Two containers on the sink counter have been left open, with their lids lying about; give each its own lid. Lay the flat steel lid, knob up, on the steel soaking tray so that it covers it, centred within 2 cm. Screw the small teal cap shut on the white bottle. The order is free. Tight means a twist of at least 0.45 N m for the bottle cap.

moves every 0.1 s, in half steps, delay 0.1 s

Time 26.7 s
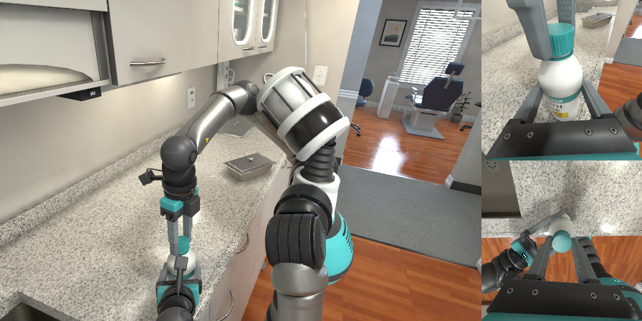C526 R473616375500600501556499583037e505540432 L472635380488536593599500513064e535650316

R498504496497546500500e499500502
R498504496497532500500
hold
hold
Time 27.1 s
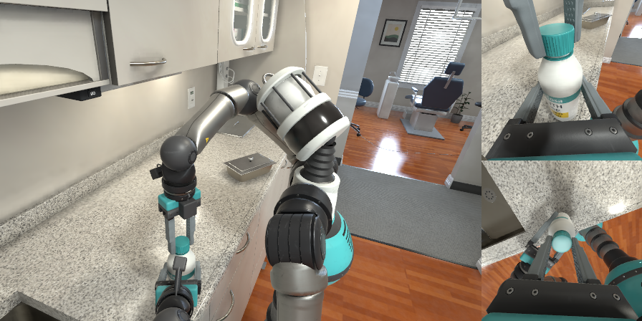C526 R473616374501600501575499566037e505540431 L472635380490536593599500511064e534650315

R500500500500500500500
hold
hold
hold
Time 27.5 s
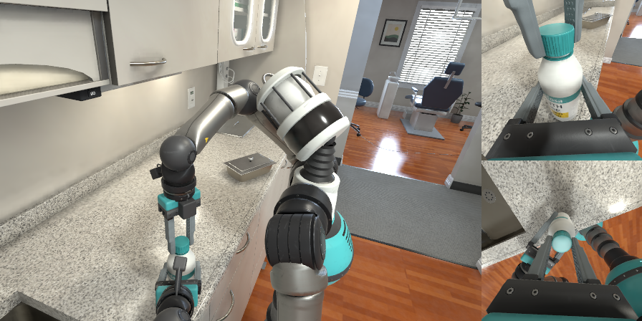C526 R473616374501600501575499567037e505540432 L472635380489536593599500512064e535650316

R500500500500502500517 L500500500500496500516
hold
R500500500
hold
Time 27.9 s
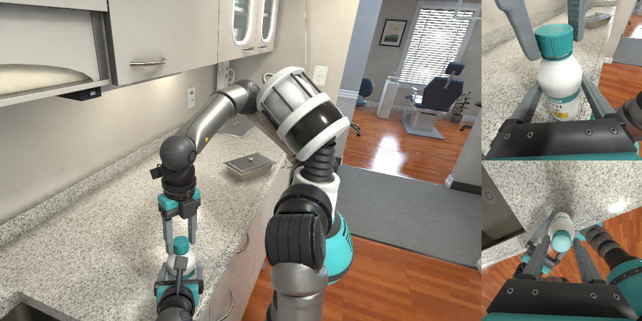C526 R474616374501600501575499566054e505540432 L472635380488536593599500513079e535650316

hold
R500494500499504502500 L501498493
R500486500499506502500e499500507 L501492483
R505474504e499500517 L504484467
